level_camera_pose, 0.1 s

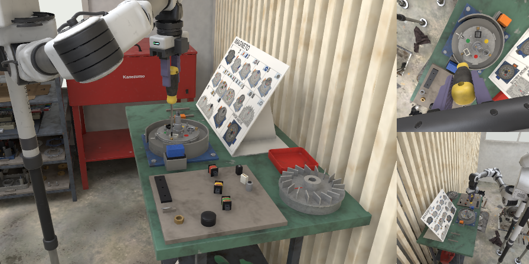R -66 300 954, 2 100 0, 52 -1 86, 31. Base. Camera 519, 1 43 90, 100 -2 0
R484575488502600500552499586031 B500500500

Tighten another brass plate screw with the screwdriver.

R484575488502600500502499600025
